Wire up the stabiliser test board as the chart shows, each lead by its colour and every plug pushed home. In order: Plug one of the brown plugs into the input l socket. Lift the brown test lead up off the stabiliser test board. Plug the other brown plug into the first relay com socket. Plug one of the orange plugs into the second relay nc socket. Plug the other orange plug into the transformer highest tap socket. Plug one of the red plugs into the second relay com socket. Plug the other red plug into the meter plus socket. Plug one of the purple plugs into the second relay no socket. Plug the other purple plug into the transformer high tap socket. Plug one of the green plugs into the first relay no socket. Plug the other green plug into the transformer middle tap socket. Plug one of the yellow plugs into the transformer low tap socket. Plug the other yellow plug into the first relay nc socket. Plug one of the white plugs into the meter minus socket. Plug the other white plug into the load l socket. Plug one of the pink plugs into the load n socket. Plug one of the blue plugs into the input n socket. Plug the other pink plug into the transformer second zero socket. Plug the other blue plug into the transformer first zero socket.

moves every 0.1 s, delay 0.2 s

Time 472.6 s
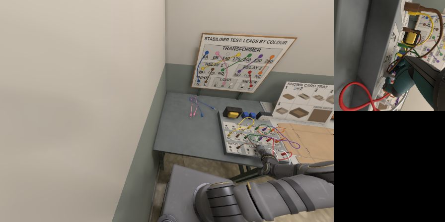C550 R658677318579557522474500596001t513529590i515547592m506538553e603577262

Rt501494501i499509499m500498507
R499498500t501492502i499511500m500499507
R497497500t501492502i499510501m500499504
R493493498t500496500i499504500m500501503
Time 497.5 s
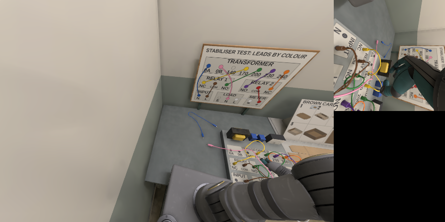C550 R623641291542582540431500572012t514521591i514557591m505536562e565548257

R467499561478478515500
R466506559477479513500
R464514557477479511500
R462520555476479510500
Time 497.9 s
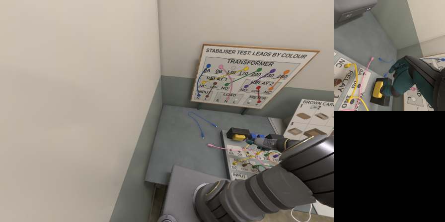C550 R611637313514596523414500551013t514521591i514557591m505537562e567550266

R459528554476479508500e517537554
R457533553476480506500
R455537552477481505500e500555562
R455539551479483503500e488564563
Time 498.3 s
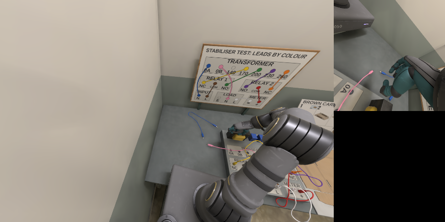C550 R596644332499600494403500525013t514521591i514557591m505537562e574560284

R458541547484487501500e482566554
R463541541490491500500
R471541531
R479540523499499500500
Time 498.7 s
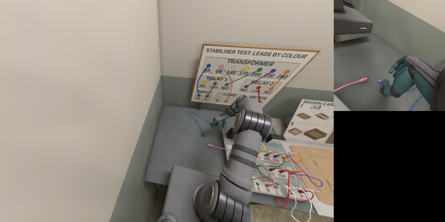C550 R580658349499594466400500503013t514521591i514557591m505537562e572582306

R488536513
R495530506
R500518502
hold
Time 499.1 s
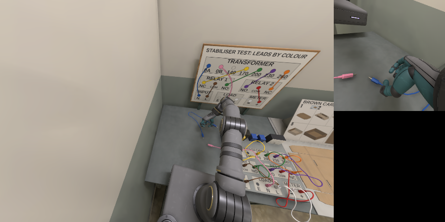C550 R571673358500592461400500499013t514521591i514557591m505537562e569600313

hold
hold
hold
hold
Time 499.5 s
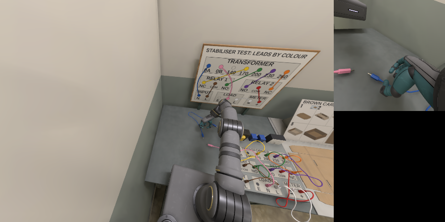C550 R571677359500593462400500500013t514521591i514557591m505537562e569604314

hold
R501500499
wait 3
R498506493500499500500
R496514486500497500500e492492501
R495520481500496500500e489493503
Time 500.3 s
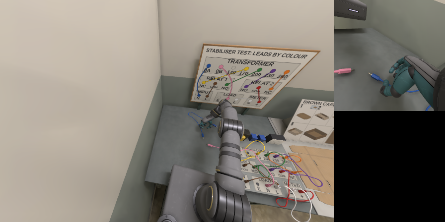C550 R571678359500593462400500500013t514521591i514557591m505537562e569604314

R495522482e488496503
R496521487500498500500e495502502
R498519492e498506501
R499516496
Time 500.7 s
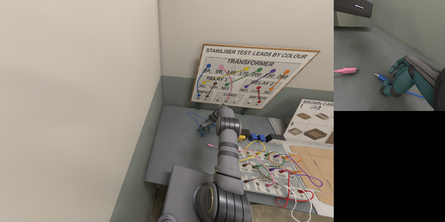C550 R569685353501593462400500496013t514521591i514557591m505537562e566602314

R500513498
R500508500
hold
hold
